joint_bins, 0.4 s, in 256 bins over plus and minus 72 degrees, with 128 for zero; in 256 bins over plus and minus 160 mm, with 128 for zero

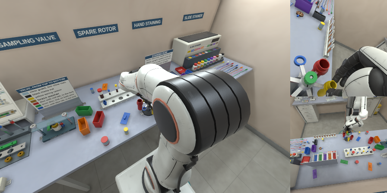R joints 7 -6 131 -65 85 97, 388 -186 124, -2 -3 -100, -34 -94 4, 20, tips 32 51 177, 31 90 177, 6 95 178, -14 57 94, -31 55 84. Torso joints 433. Base. Head -32 45. Camera 10 113 702, 60 -37 -70, -52 -85 0

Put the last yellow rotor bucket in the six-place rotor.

128 128 128 128 128 128 45 135 117 128 129 136 130 128 128 128 128 128 128 128 128 128 128 128 128 128 128 128
